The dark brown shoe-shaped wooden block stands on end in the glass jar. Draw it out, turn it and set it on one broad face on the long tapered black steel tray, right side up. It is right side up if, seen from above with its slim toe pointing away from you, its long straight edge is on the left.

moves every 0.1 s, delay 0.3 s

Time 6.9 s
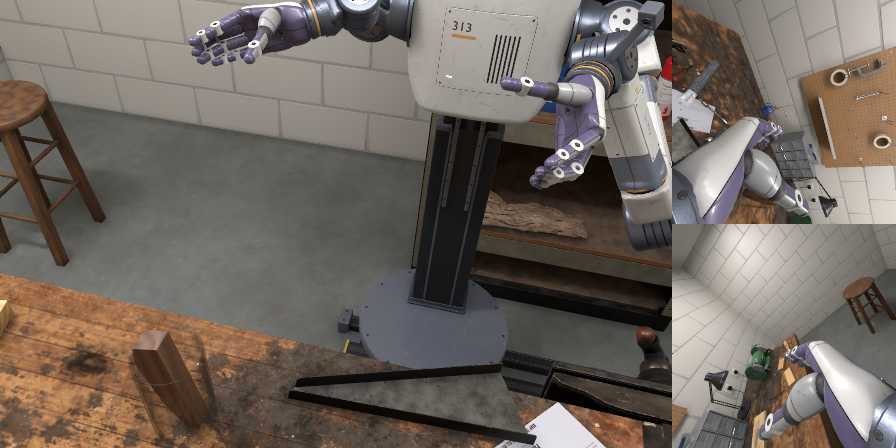C542 R458598453440519422423512562096t515488623i521606624m504606625r487607622l472604602e461551527 L556593395408484464472461588096t515512623i521394624m504394625r487393622l472396602e634662431

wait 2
Ri501500500r500489501l500498501
Ri502500500m501500500r500458494l502476507
Ri502500500m502500500r502437467l506446496
Rm502500500r503450448l507439468
Rl505462455
Rl501489465
Rl500500486
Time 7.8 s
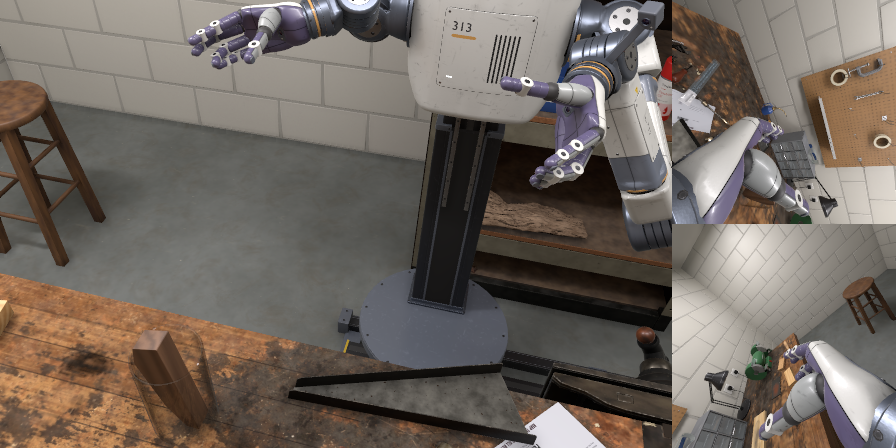C542 R458598453440519422423512562096t515488623i523605624m505606625r488562613l474576609e461551527 L556593395408484464472461588096t515512623i521394624m504394625r487393622l472396602e634662431

Rr500501495l501500495
Rl501501497
Rl500501497 Li501500500r500511501l500502501
Rr500500499l500501499 Li502500500m501500500r500542494l502524507
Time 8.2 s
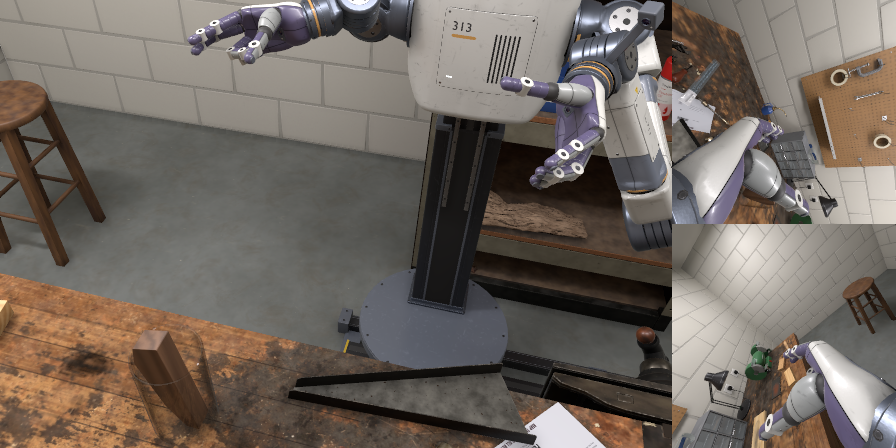C542 R458598453440519422423512562096t515488623i523606624m506606625r490540571l478538563e461551527 L556593395408484464472461588096t515512623i521394624m504394625r487393622l472396602e634662431

Li502500500m502500500r502563467l506554496
Lr503550448l507561468
Lr502523457l505538455
Ll501511465
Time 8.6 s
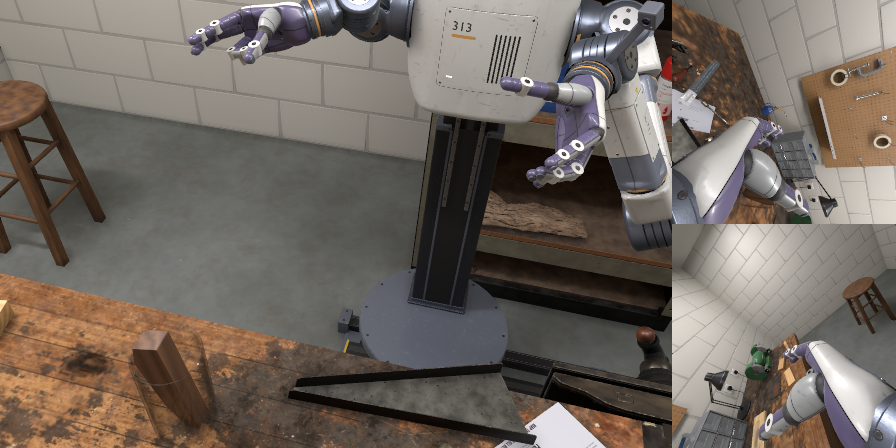C542 R458598453440519422423512562096t515488623i523606624m506606625r490541566l479539560e461551527 L556593395408484464472461588096t515512623i522395624m504394625r487410622l472403606e634662431

Ll500500486
Lr500500498l501500497
Lr500500498l501500498
R498502501500500498500 Lr500500498
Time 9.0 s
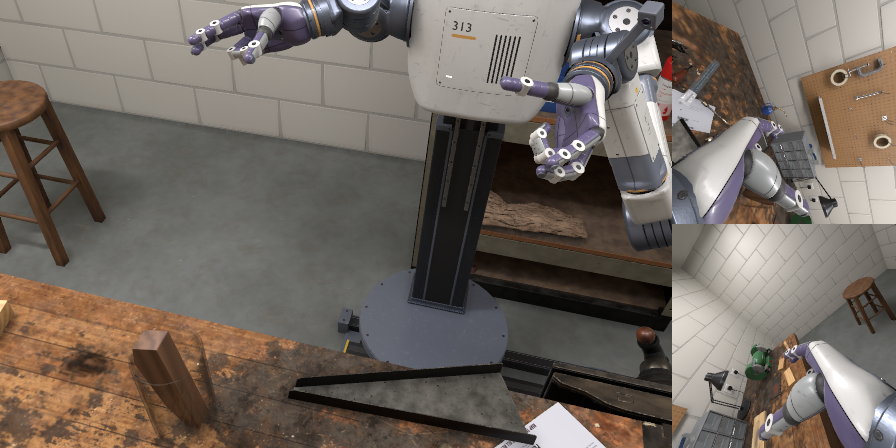C542 R458598453440519422423512562096t515488623i523606624m506606625r490541566l479539560e461551527 L556593395408484464472461588096t515512623i523394624m506394625r490461571l479462566e634662431

R496506501500501495500e497502505 Lr500500498
R493510502500502491500e496503509 Ll500500499
R491514503499503487500e495505512
R490518504499503483500e491508517 Lr500499499l500499499
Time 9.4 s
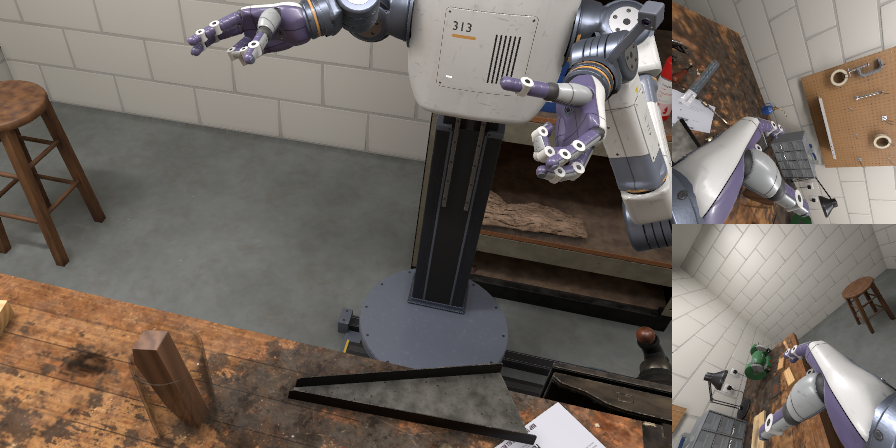C542 R458599453440520422423513562096t515488623i523606624m506606625r490541566l479539560e461551527 L556593395408484464472461588096t515512623i523394624m506394625r490461568l479462561e634662431

R491522504498503478500e490511520
R492526503497503474500e488513522 Lr500499499
R495529501495503470500e487517524
R499530499492503466500e486520526
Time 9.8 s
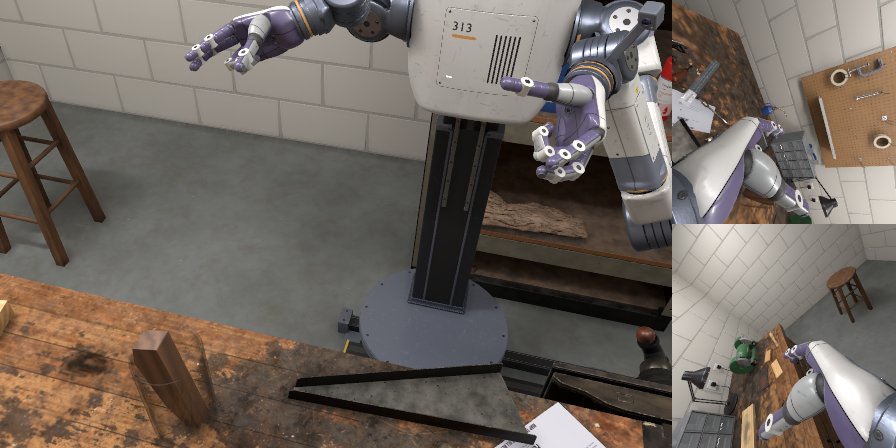C542 R454606454443532424431531565096t515488623i523606624m506606625r490541566l479539560e458554533 L556593395408484464472461588096t515512623i523394624m506394625r490460567l479461560e634662431

R506529495489503462500e484524528
R512525491486502459500e484528528
R518520485483502455500e483533527
R522512479479502453500e482537525
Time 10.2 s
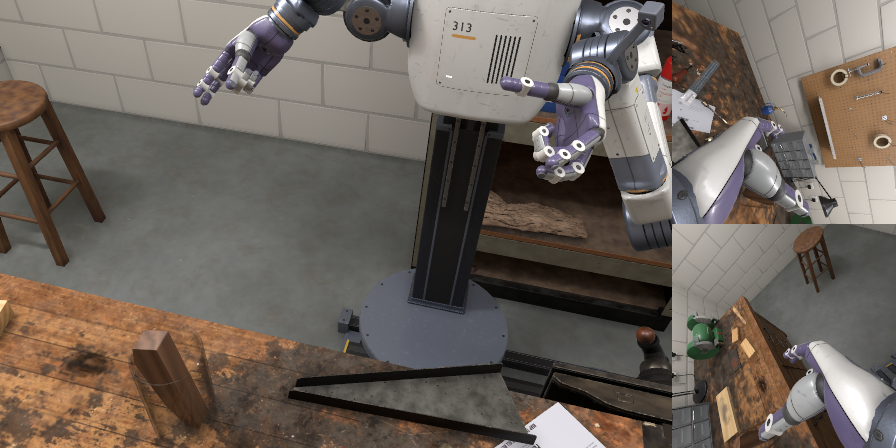C542 R454618454457546423454562563096t515488623i523606624m506606625r490541566l479539560e453561543 L556593395408484464472461588096t515512623i523394624m506394625r490460566l479461560e634662431

R525500473476503450500e482541522
R526487467472504448500e482545519
R523472464469505447500e483548514
R516459462467506445500e483551509
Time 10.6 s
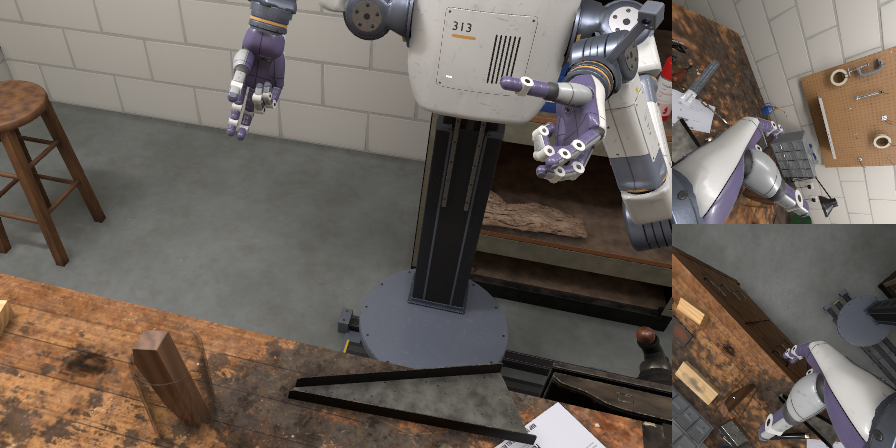C542 R463623446482543411504590543096t515488623i523606624m506606625r490541566l479539560e446574552 L556593395408484464472461588096t515512623i523394624m506394625r490460566l479461560e634662431

R504448462466508445500e484552502
R490442464467510444500e485553496
R476440466468513444500e486554490
R463444469470515443500
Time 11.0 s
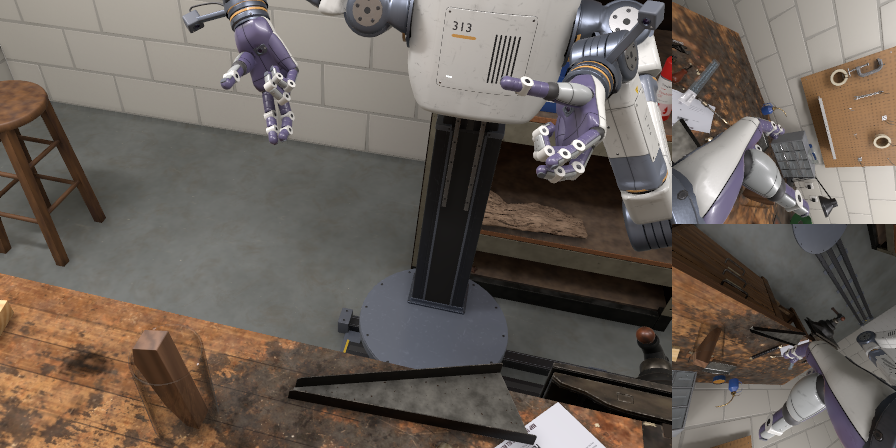C542 R470608432494510401568573503096t515488623i523606624m506606625r490541566l479539560e440592556 L556593395408484464472461588096t515512623i523394624m506394625r490460566l479461560e634662431

R452452470473516443500
R443465470478518443500
R440483468484518445500
R443499466489518447500
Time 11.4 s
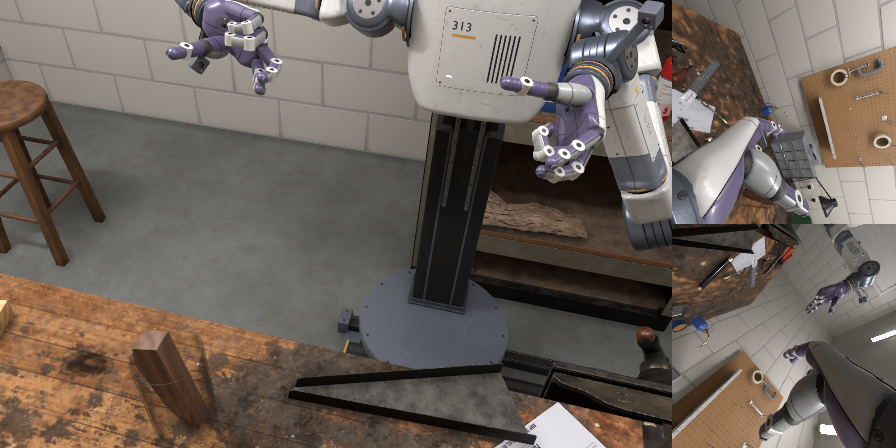C542 R460587421476485404596512474096t515488623i523606624m506606625r490541566l479539560e436606553 L556593395408484464472461588096t515512623i523394624m506394625r490460566l479461560e634662431

R451516463495518449500e499532453
R462529461500517452500e501526452
R476541460506515455500e504522450
R489546461510513460500e506513450
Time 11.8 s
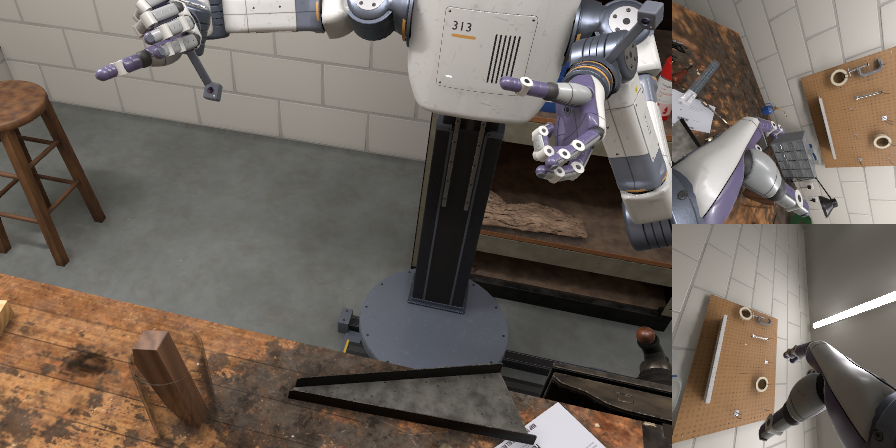C542 R434583408443501418563436456096t515488623i523606624m506606625r490541566l479539560e434624535 L555593395408484463472461588096t515512623i523394624m506394625r490460566l479461560e634662431

R501549463515512465500e508509451
R512548467518510471500e509502453
R520545472520508476500e510498456
R526540478521507481500e511495459
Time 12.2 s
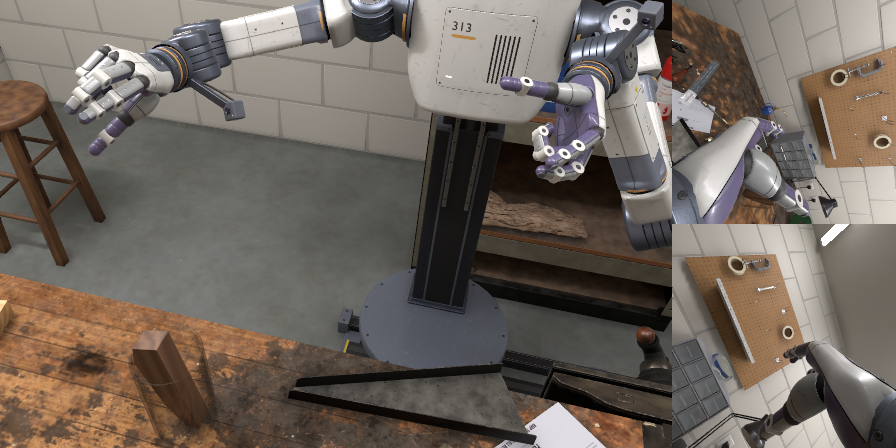C542 R427599395441538429518420442096t515488623i523606624m506606625r490541566l479539560e435629521 L556593395408484463472461588096t515512623i523394624m506394625r490460566l479461560e634662430

R529535484522505485500e512493461
R530530489522503488500e512493466
R528524494521502492500e511491471
R527519497519501494500e511492474
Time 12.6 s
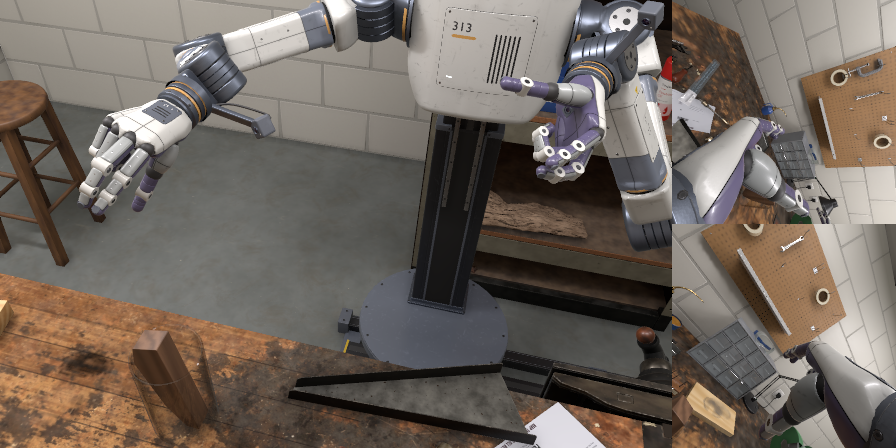C542 R437619385452574453486441421096t515488623i523606624m506606625r490541566l479539560e440629501 L556593395408484463472461588096t515512623i523394624m506394625r490460566l479461560e634662430

R525514500517500496500e510490477
R522511501515499497500
R519508502513499498500
R515506502510499499500
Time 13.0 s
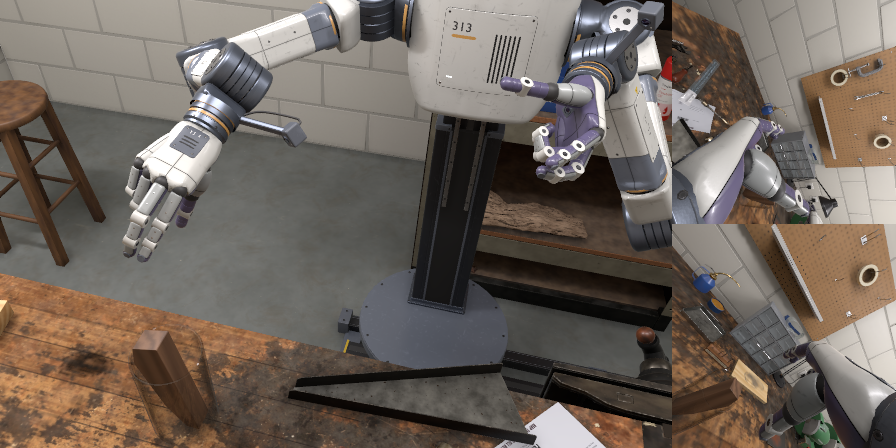C542 R447628384459588475481464409096t515488623i523606624m506606625r490541566l479539560e444626490 L556593395408484464472461588096t515512623i523394624m506394625r490460566l479461560e634662431

R511504502508500499500
R506502501
hold
R500501501
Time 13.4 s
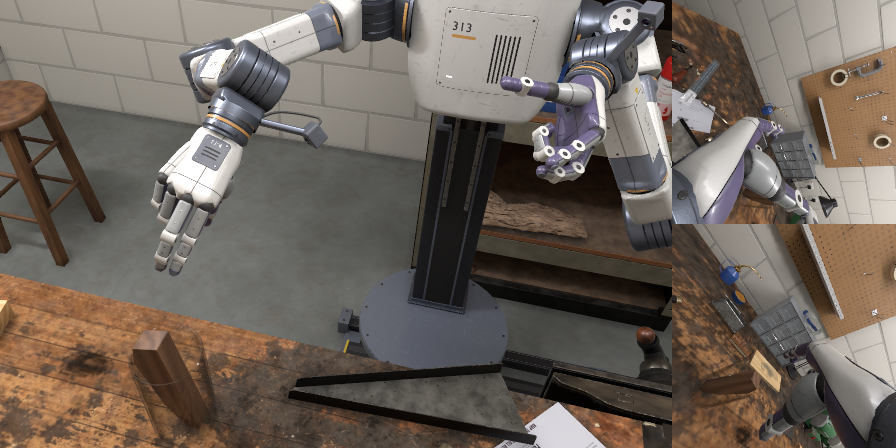C542 R454631385461591487481478404096t515488623i523606624m506606625r490541566l479539560e447624485 L556593395408484464472461588096t515512623i523394624m506394625r490460566l479461560e634662430

hold
hold
hold
R497506493t500510501i500486501m500489500
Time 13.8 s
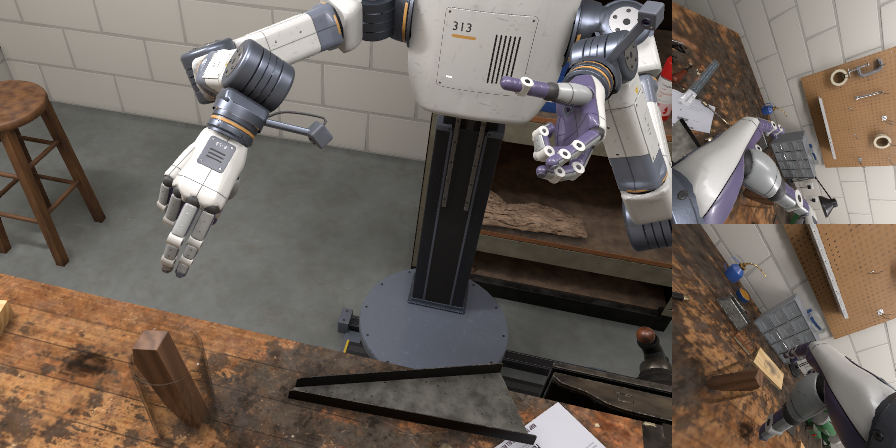C542 R454631386461591489481480404096t515488623i523606624m506606625r490541566l479539560e447623485 L556593395408484464472461588096t515512623i523394624m506394625r490460566l479461560e634662430

R493513486t500512501i500485501m500488500
R487523477t500514501i500487500m500488500
R484528471t500505500i501496500m500495500
R481535471t500505500i501498500m500495500
R482538474t500504500i500498500m500498500
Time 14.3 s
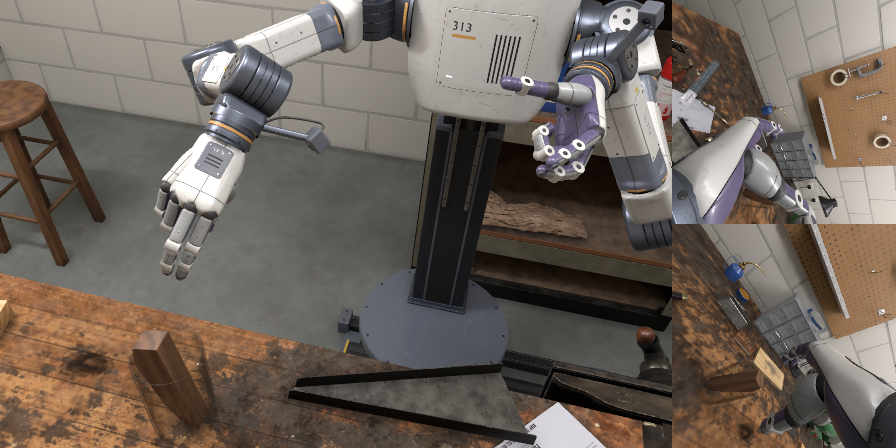C542 R453634383461591489481480404081t515498624i523592625m506596625r490541566l479539560e449625483 L556593395408484464472461588096t515512623i523394624m506394625r490460566l479461560e634662430

R484533484t501518500i499491500m500492499r500500498l500500498e505508495
R488526491t500507500i500497500m500497500r500500499l500500499
R493514497t500497500i500502500m500499500r500499500
Rr500500501l500500501
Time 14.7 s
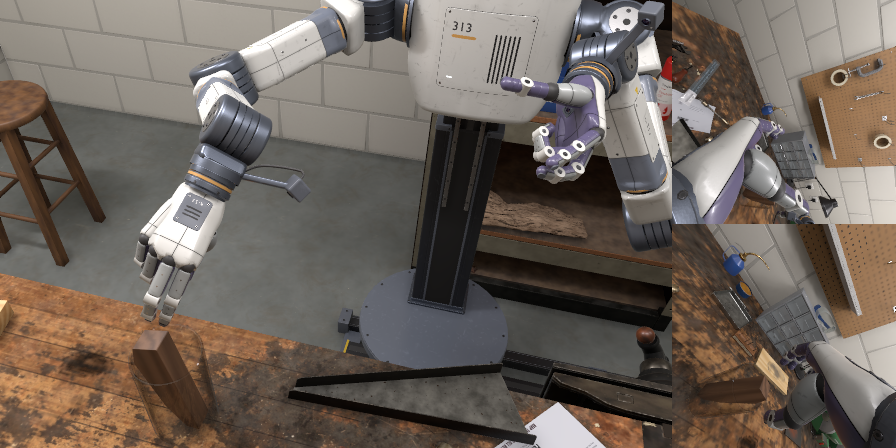C542 R446647372461592489481480404069t515505624i524588625m506590625r490541566l479539560e453629479 L556593395408484463472461588096t515512623i523394624m506394625r490460566l479461560e634662431

R500500500
R500500500
hold
R498504499t500504500i500495500m500495500
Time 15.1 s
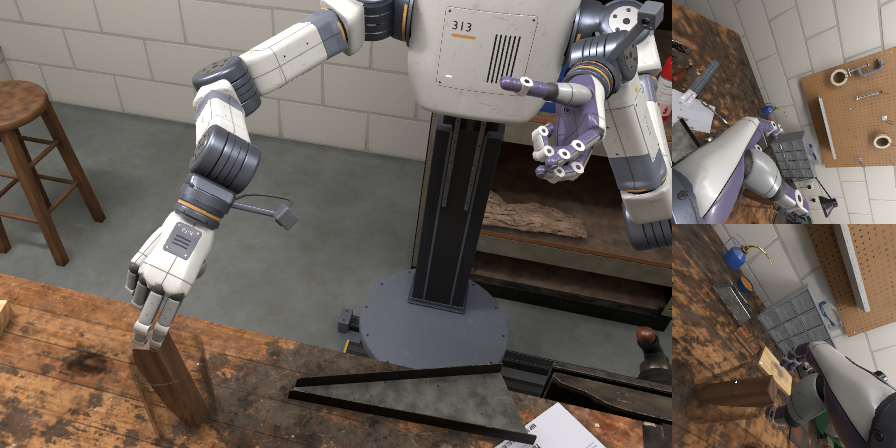C542 R444652371461591489481480404066t515506625i524588625m506588625r490540566l479539559e452630479 L556593395408484464472461588096t515512623i523394624m506394625r490460566l479461560e634662431

R496510499
R493516498501500500500t500504500i500495500m500495500
R492519498t500504500i500495500m500495500
R492518497t500504500i500495500m500495500
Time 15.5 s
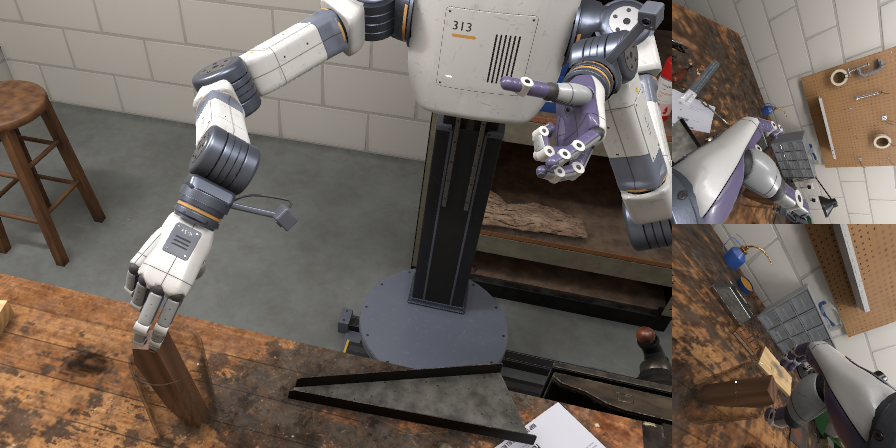C542 R443653370461591488481480404061t515508625i524584625m506584625r490540566l479539560e453631479 L556593395408484464472461588096t515512623i523394624m506394625r490460566l479461560e634662431

R493515498t500504500i500495500m500495500
R494512498t500504500i500495500m500495500
R495511498t500504500i500495500m500495500
R496509498t500504500i500495500m500495500
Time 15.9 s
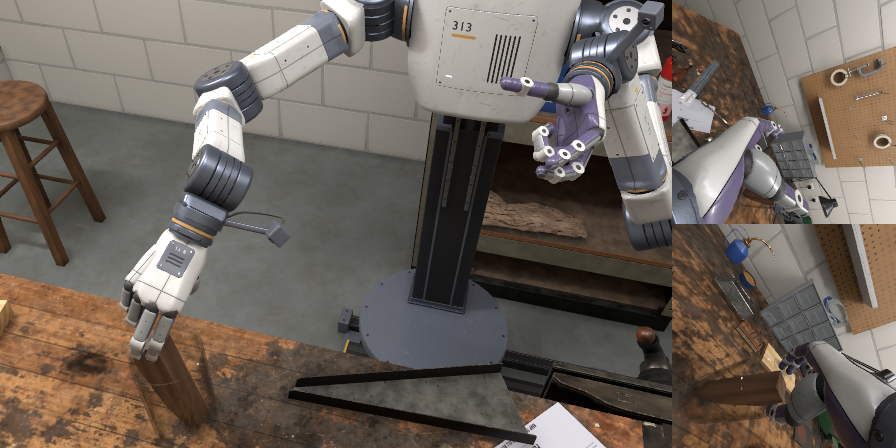C542 R440660370461591489481481404051t515513625i523578625m506578625r490540566l479539560e453633479 L556593395408484464472461588096t515512623i523394624m506394625r490460566l479461560e634662431

Rt500504500i500495500m500495500
Rt500505500i500495500m500495500
Rt500505500i500495500m500495500
Rt500505500i500495500m500495500
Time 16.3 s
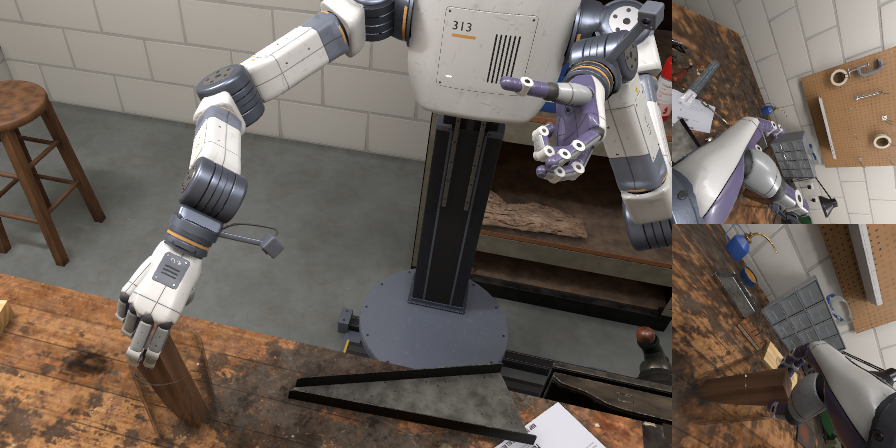C542 R438663369461591489481481404040t515517625i523572625m506572625r490540566l479539560e454634479 L556593395408484464472461588096t515512623i523394624m506394625r490460566l479461560e634662431

Rt500505500i500495500m500495500
Rt500507499i500496499m500497499
Rt502523494i499490497m500490496r500500498l500500498
Rt504538485i498483493m499484492r500500497l501500497
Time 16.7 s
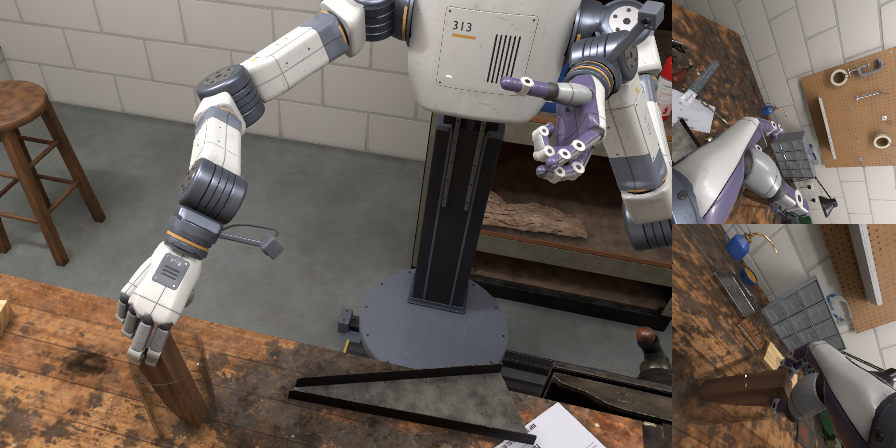C542 R438663369461591489481480404031t515521625i524568626m506568626r490540566l479539560e454634479 L556593395408484464472461588096t515512623i523394624m506394625r490460566l479461560e634662431

Rt504541482i497480493m499481491
Rt505541482i497478492m499479491r500500497l501501497
R501498500r500500497 Lt500495501i500507501m500505500
R501491500l500500498 Li500508501
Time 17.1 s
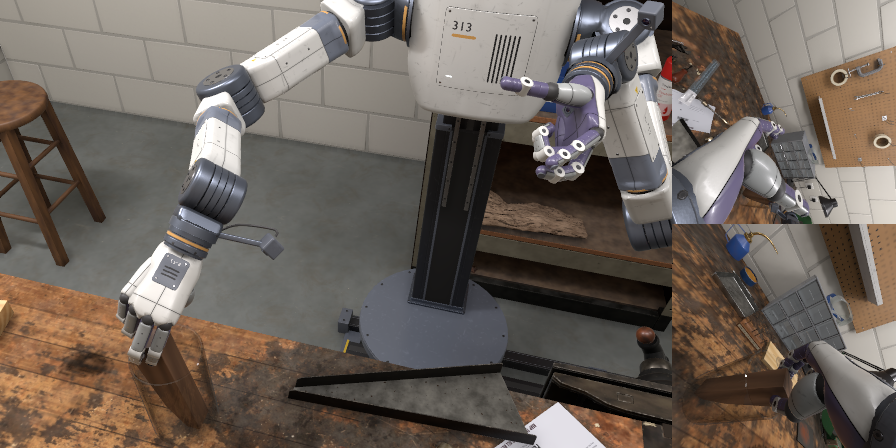C542 R438664369461591489481481404027t515524624i524566625m506567625r490540564l479539557e454634479 L556593395408484464472461588096t515512623i523394624m506394625r490460566l479461560e634662431

R502483500r500500497l500500498 Lt500494501i501507501m500505500
R502474500 Lt500494500m500505500
R503468501t504541482m500480491r500501497l500501498 Lt500498500i501500500m501500500
R503458501 Lt500489502i499506501m500505501r500500498l500500499
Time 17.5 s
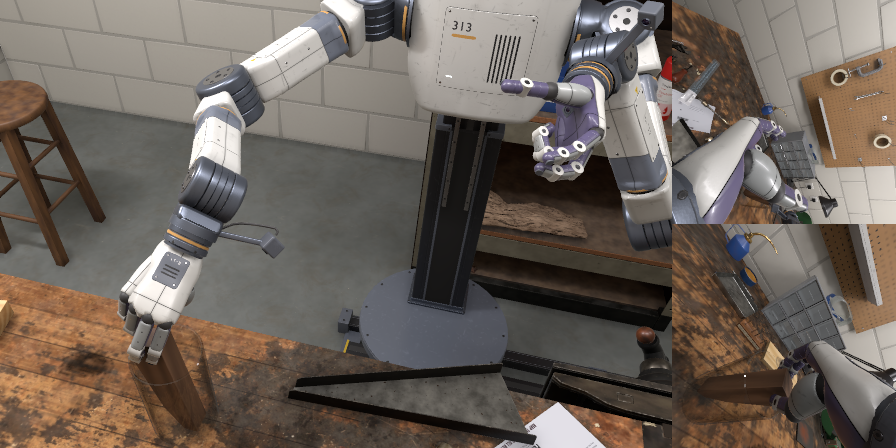C542 R439662369461591489481481404027t516524624i524566625m505566625r490540561l479540555e454634479 L556593395408484464472461588092t515508624i523402625m506398625r490460566l479461560e634662431

R503449500e500476494 Lt500498500i500499500m500501500r500500499
R501442500r499501498l500501498e501471493 Lt500489501i499504501m500506500r500500499l500500499
R501439500e504470491 Lt501482500i500507501m500509500r500500497l501500497
R501437500e506468491 Lt500505499i500499499m500500499r500500501l500500501
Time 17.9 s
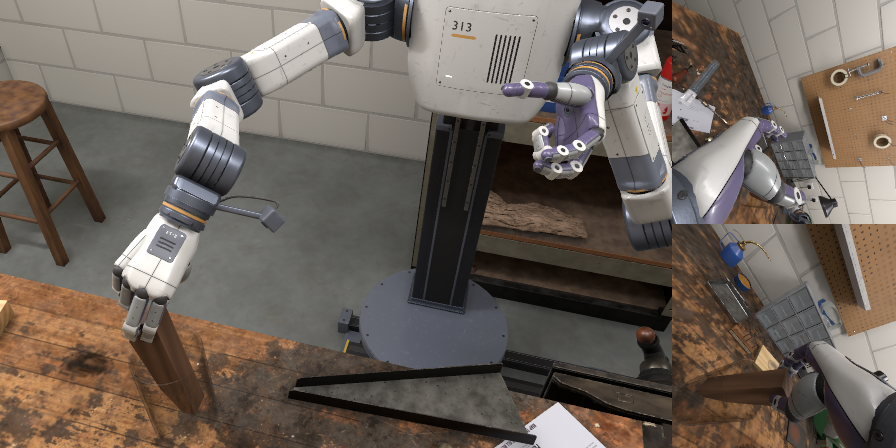C542 R439649369461591489481480404027t516524625i524566625m507566625r491541558l479541552e453630478 L556593395408484464472461588080t515500625i524406626m506402626r490460565l479461559e634662431

R503439501499499501500r500502499 Lm500497500
R510452505497496506500 Lr500500502l500500502
R518467509494494511500 Lm500498500
R524486511491492515500
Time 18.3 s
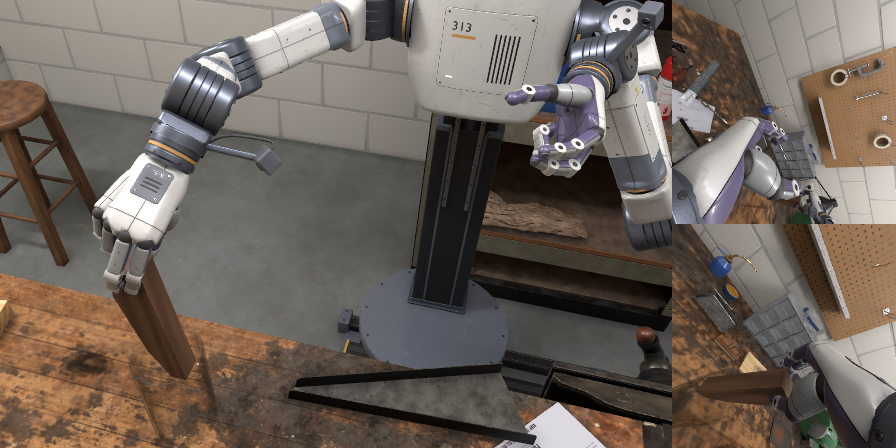C542 R440623369461591489481480404027t516524625i524566625m507566625r490542556l478542551e455615474 L556593395408484464472461588076t515497625i524406626m506405625r490460565l478461559e634662431

R527499512490491516500
R528506512490490517500
R529507513490490517500
R529507512491490517500
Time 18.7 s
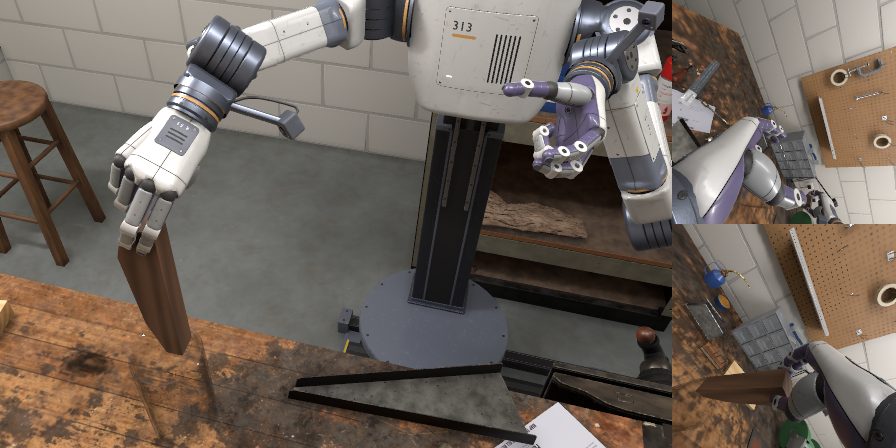C542 R447615372448582475495468405027t516524625i524566625m507566625r490543556l478542551e451616479 L556593395408484464472461588084t515503624i524404625m506404625r490460566l478461560e634662431

R528507512491491516500
R527508512490491517500
R527508512490490516500
R527508512490490517500
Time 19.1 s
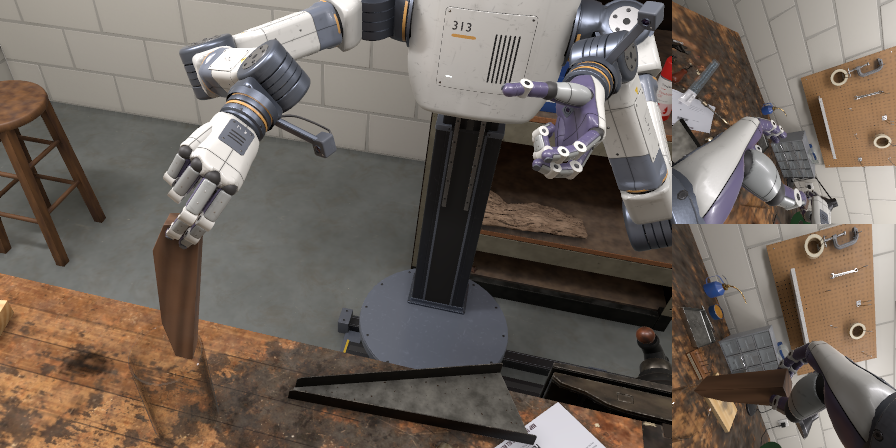C542 R457616376436566460513458410027t516524625i524566625m507566625r490543556l478542551e447621485 L556593395408484464472461588084t515503624i524404625m506404625r490460566l478461560e634662431

R526507512491490516500
R526508512490491517500e495512514
R526508512490491517500e496509512
R526508512490490517500e497511512 L499503498503502499500
